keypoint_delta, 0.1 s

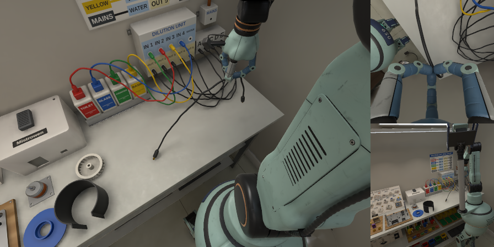R 144 394 416, -1 100 -1, 47 1 88, 3, tips 0 -8 133, 9 6 134, -8 3 133. Base. Head -32 58. Camera 695, 0 85 53, 100 0 0

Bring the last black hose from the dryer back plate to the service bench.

R536523522505501507500500499t500505497i492495495m507497495
